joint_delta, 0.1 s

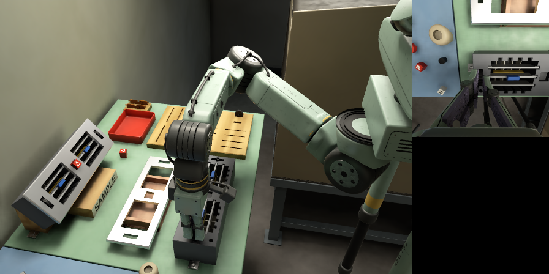R joints 35 109 -74 120 114 -93 89, 564 192 78, 0 0 -100, 0 -100 0, 7. Torso joints 584. Base. Camera 428 666 706, 18 -78 -61, -98 -21 -2

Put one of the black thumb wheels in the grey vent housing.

R500495493505492505502493 B500500500
